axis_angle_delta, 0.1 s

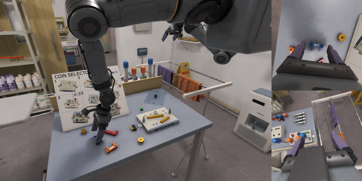R 607 -70 419, 70 0 -72, 0 -100 0, 94. L 202 610 49, -3 37 -93, 100 8 0, 74. Base. Camera -359 627 547, 83 -35 -45, -39 -92 -2

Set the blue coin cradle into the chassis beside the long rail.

right position: 0.0 0.0 0.0; rotation: -0.86 -0.13 -0.50 0.1
left position: 0.0 0.0 0.5; rotation: -1.00 -0.07 0.00 9.6
base: 0.0 0.0 0.0
